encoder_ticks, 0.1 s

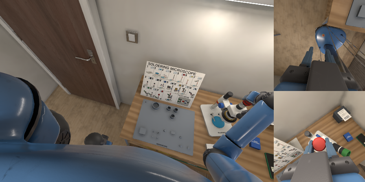R joints 29 17 110 1 -92 -2, 563 -472 343, 53 -26 -81, -44 -90 0, 40. L joints 9 -52 136 0 -80 -9, 136 224 148, 5 0 -100, 0 -100 0, 42. Torso joints 831. Base. Camera 92 22 942, 49 15 -86, 30 -95 0
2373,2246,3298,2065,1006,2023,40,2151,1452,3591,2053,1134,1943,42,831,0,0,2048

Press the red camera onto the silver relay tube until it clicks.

2374,2242,3276,2066,1021,2022,31,2120,1456,3593,2050,1127,1973,42,831,0,0,2048
